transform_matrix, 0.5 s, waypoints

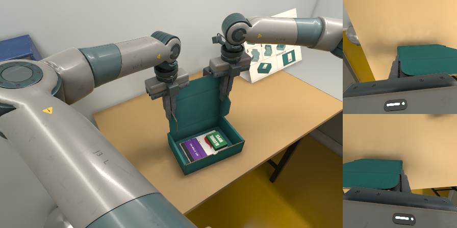R 634 -57 187, 2 0 -100, -6 -100 0, 3. L 625 164 186, 1 0 -100, 14 -99 0, 3. Base. Camera 143 303 692, 68 -20 -71, -34 -94 -6
right matrix: 0.998 -0.060 0.016 0.634 -0.060 -0.998 0.001 -0.057 0.015 -0.002 -1.000 0.187; gripper: 0.003
left matrix: 0.990 0.139 0.009 0.625 0.139 -0.990 0.001 0.164 0.010 0.000 -1.000 0.186; gripper: 0.003
base: 0.000 0.000 0.000

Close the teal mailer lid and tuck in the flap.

right matrix: 0.915 -0.055 0.400 0.592 -0.068 -0.998 0.018 -0.058 0.398 -0.043 -0.916 0.168; gripper: 0.005
left matrix: 0.908 0.134 0.397 0.582 0.137 -0.990 0.022 0.162 0.396 0.034 -0.918 0.167; gripper: 0.005
